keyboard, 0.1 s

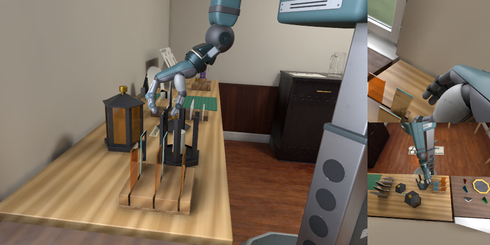R -41 188 631, -10 94 -32, -99 -6 13, 32, tips 15 23 124, 21 71 125, 4 70 125. Base. Camera 1123, 2 33 94, 100 -5 0

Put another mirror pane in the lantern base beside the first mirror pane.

> d2 f2 s17 k1 l1 x1
